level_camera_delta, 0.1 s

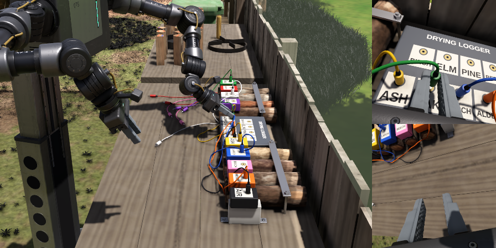R -140 557 1145, 44 85 30, 5 30 -95, 27. L 181 752 1741, 81 59 -3, -3 -1 -100, 13. Base. Camera 1701, 0 42 91, 100 0 0

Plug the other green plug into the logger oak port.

R500500500 L499504500500500500487 B500500500
